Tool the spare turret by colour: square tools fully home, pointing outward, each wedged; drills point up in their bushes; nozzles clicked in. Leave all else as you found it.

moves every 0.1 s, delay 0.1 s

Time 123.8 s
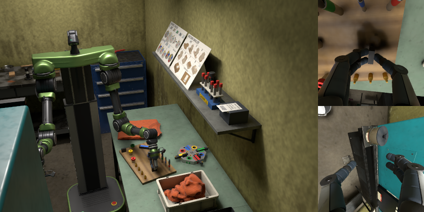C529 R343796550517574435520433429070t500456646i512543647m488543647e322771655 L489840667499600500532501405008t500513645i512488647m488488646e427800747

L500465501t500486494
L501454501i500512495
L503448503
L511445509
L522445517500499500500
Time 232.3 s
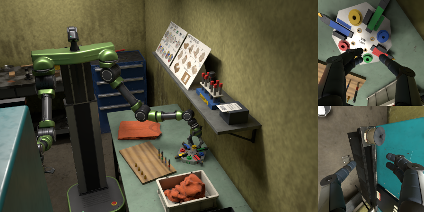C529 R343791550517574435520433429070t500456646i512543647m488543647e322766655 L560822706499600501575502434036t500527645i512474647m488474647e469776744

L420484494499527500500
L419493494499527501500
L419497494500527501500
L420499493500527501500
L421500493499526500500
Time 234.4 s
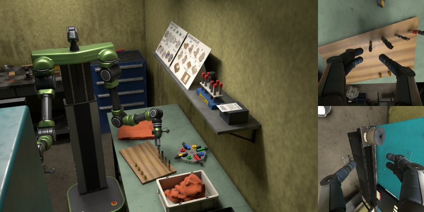C529 R343791550517574435520433429070t500456646i512543647m488543647e322766655 L496820701500600500511500401036t500527645i512474647m488474647e424796757

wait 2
L500504501500501500500t500495500i500505500m500505500
L499510501
L499519501t500495500i500505500m500505500
L499526501t500495500i500505500m500505500
L500529501t500495499i500504499m500504499
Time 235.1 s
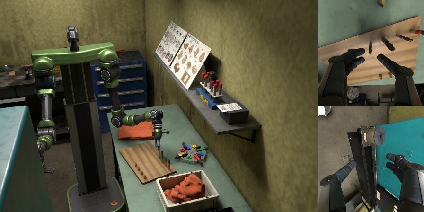C529 R343791550517574435520433429070t500456646i512543647m488543647e322766655 L497824701500600500511500401027t500523645i512478647m488479647e423796758

L499527501t500497500i500502500m500502500
L499520501t500493498i500505499m500505499
L499513501t500501500i500499500m500499500
Lt500501500i500500501m500499500
Lt500503501
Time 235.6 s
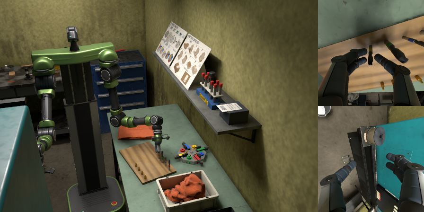C529 R343791550517574435520433429070t500456646i512543647m488543647e322766655 L496835701500600500510500401015t500516644i512483646m488483646e420797759

hold
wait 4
Lt500496500i500506499m500504500
hold
Lt500496500i500506499m500504500
Lt500496500i500505500m500504500
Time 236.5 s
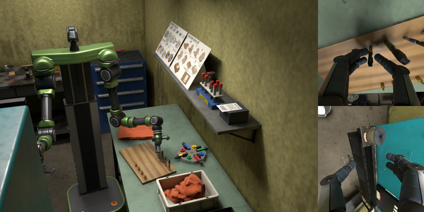C529 R343791550517574435520433429070t500456646i512543647m488543647e322766655 L496835701500600500510500401013t500516645i512487646m488485646e420797759

Lt500496500i500504500m500504500
Lt500496500i500504500m500504500
Lt500496500i500505500m500504500
L499500501t500501500i500500499m500504500
Lt500501500i500500499m500504500
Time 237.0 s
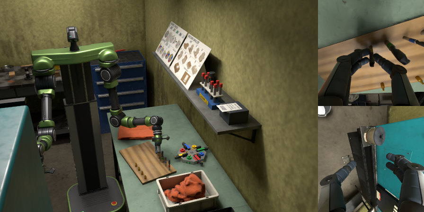C529 R343791550517574435520433429070t500456646i512543647m488543647e322766655 L497835701500600500510500401004t500512646i512491647m488490646e420797759

L499499501m500504501
L500496501m500504500
L501490502t500494498i500504499m500503499
L506477504500499500500t500488495i500509497m500506496
L514465508500498500500t500483492i500513495m500510494
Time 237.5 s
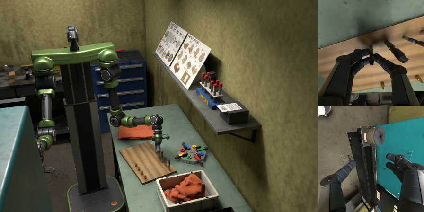C529 R343791550517574435520433429070t500456646i512543647m488543647e322766655 L496834701500600500510500401003t500512645i512490646m488495647e420797759

L530459515500495500500t500487493
L545462523499492500500t500489495i500515493m500506497
L560473530499489500500t500490496i500516493
L569485534498488500500
L573494536497487500500m500504498
